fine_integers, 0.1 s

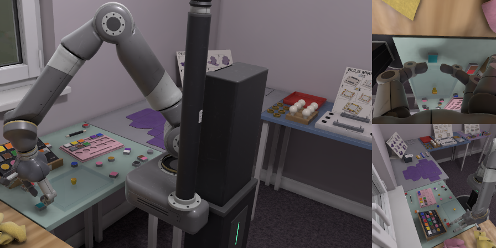R 418 276 41, 6 -18 -98, 100 -1 7, 27, tips 0 -26 158, 30 125 157, 0 24 160, -30 124 157. Base. Camera -504 877 756, 50 -78 -39, -83 -56 7
41803,27633,4071,21129,20862,-1177,2698,0,-2640,15831,3034,12462,15692,0,2388,16027,-3034,12442,15730,0,0,0

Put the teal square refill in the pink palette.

41597,27963,3780,21159,20917,-1104,2692,0,-2650,15818,3034,12423,15756,0,2400,16019,-3034,12394,15770,-10,1,1
